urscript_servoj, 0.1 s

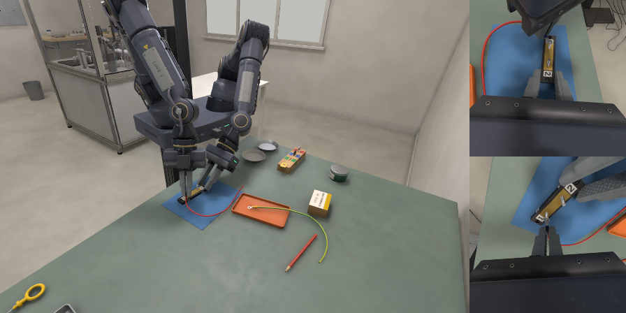R joints 10 29 -6 114 -65 28 82, 454 -355 43, 24 -24 -94, 67 74 -1, 4. L joints -37 71 -1 83 73 23 61, 436 -278 20, 3 -74 -67, -100 -4 0, 24. Torso joints 538. Camera 934 -650 489, -60 61 -51, 70 71 2
servoj([0.1731, 0.4974, -0.1025, 1.9981, -1.1382, 0.4845, 1.4321]) # right
rq_move(246) # right
servoj([-0.6450, 1.2425, -0.0153, 1.4467, 1.2759, 0.3934, 1.0583]) # left
rq_move(200) # left
set_torso([0.538])

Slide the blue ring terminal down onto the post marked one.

servoj([0.1675, 0.5109, -0.1148, 1.9995, -1.1578, 0.4706, 1.4545]) # right
rq_move(255) # right
servoj([-0.6445, 1.2421, -0.0150, 1.4472, 1.2760, 0.3936, 1.0575]) # left
rq_move(255) # left
